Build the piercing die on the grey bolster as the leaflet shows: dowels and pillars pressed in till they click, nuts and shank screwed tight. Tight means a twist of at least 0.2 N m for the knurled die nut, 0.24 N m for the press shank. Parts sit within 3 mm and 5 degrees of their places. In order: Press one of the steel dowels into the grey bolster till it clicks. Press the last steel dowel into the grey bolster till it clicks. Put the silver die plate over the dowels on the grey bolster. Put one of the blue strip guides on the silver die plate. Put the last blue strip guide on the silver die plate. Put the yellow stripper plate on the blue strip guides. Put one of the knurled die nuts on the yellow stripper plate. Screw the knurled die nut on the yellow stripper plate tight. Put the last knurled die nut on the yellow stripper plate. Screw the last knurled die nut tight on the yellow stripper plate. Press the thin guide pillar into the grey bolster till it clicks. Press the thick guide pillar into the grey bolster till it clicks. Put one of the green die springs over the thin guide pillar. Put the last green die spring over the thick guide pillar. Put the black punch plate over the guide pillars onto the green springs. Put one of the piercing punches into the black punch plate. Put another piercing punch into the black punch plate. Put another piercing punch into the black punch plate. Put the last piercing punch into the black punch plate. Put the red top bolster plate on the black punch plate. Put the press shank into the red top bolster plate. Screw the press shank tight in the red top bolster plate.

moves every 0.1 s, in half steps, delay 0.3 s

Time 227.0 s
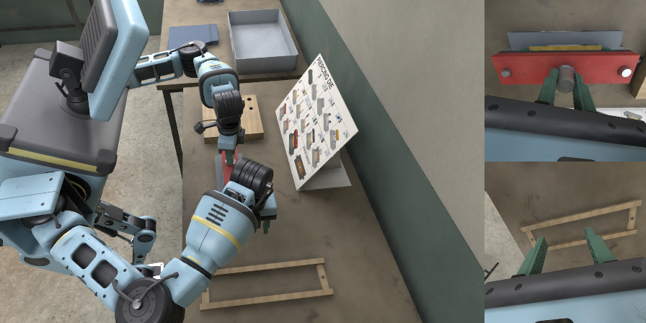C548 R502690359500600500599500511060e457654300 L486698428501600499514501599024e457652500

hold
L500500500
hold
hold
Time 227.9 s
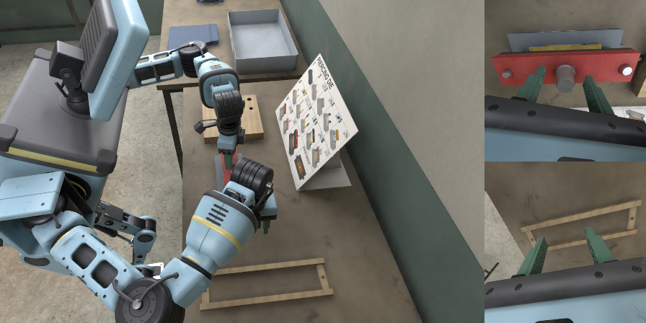C548 R502690359500600500599500510060e457654300 L486697428501600499516501599060e457652500

L500448581e475474566
L499472608e464490585
L498492619e458504593
L498504622e453512590
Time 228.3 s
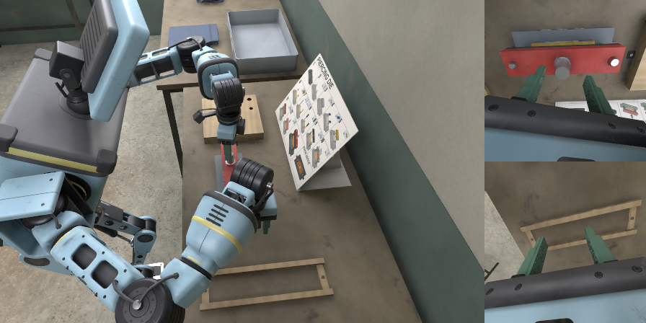C548 R502690359500600500599500510060e457654300 L486688431501600500516500599060e456647502

L500504621e449512585
L500504621
L500504618
L499508608
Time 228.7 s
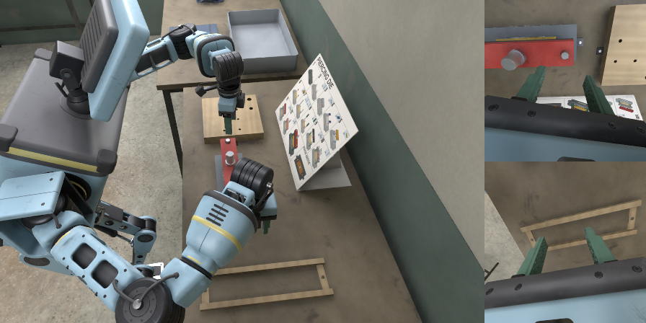C548 R502690359500600500599500511060e457654300 L486684456501600499516501599060e447647521

L499512592
L500522565e466508534
Re499500498 L499530540
L500520518e489506509
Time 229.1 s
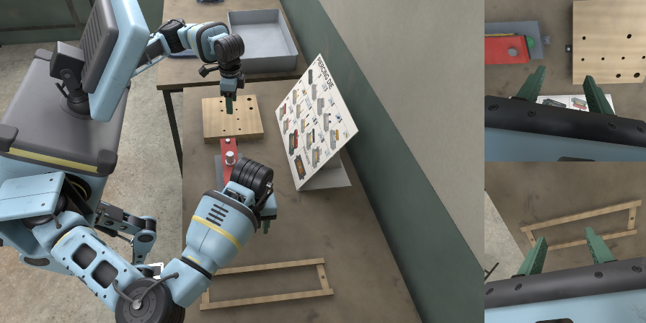C548 R502690360500600500599500510060e457654300 L487685481501600499516500599060e436650536

Le497504503
hold
hold
hold
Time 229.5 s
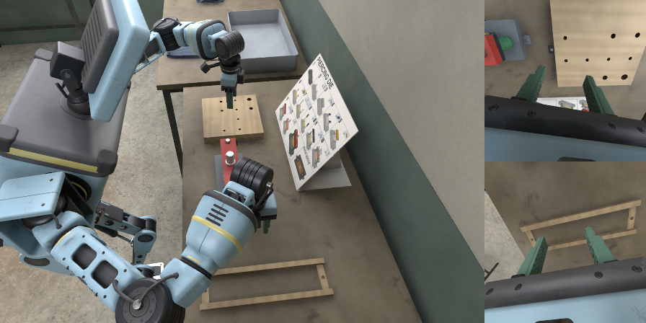C548 R502689359501600500599499510060e456653300 L487690491501600500516500599060e430652542

hold
hold
hold
hold
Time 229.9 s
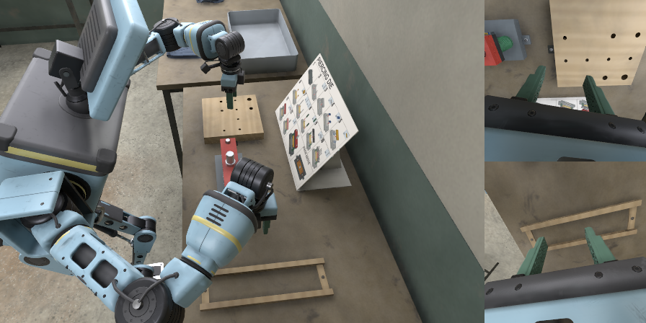C548 R502690359500600500599500510060e456653300 L487690491501600500516500599060e430652542

hold
hold
hold
hold
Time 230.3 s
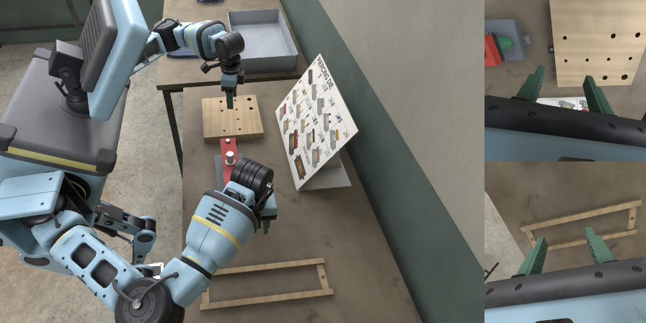C548 R502690359500600500599500510060e456653300 L487690491501600500516500599060e430652542

hold
hold
hold
hold
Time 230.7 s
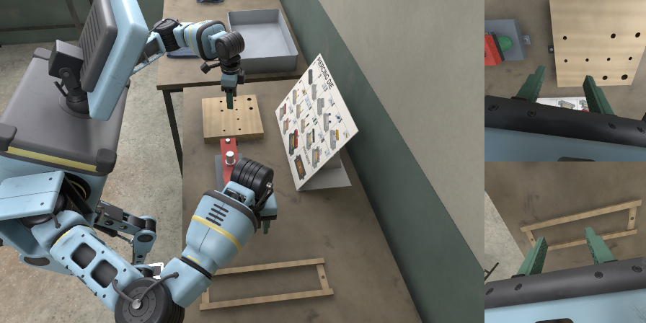C548 R502690359500600500599500510060e456653300 L487690491501600500516500599060e430652542

done
